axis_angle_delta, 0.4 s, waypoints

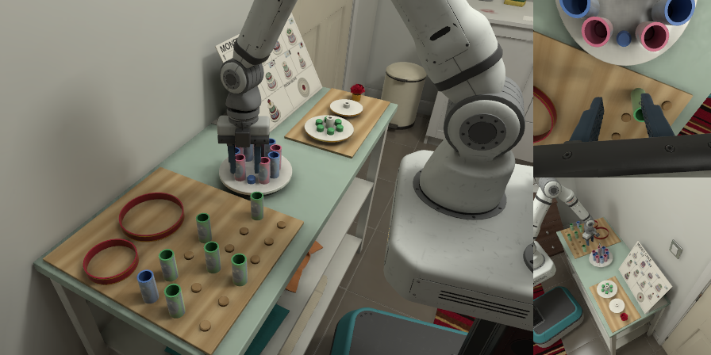R 528 -27 870, -2 7 -100, -96 -29 0, 44. Base. Camera 238 690 1447, 25 -75 -62, -95 -32 0

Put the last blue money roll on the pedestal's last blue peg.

position: 2.2 9.1 -0.4; rotation: 0.20 0.11 0.97 25.5
base: 0.0 0.0 0.0
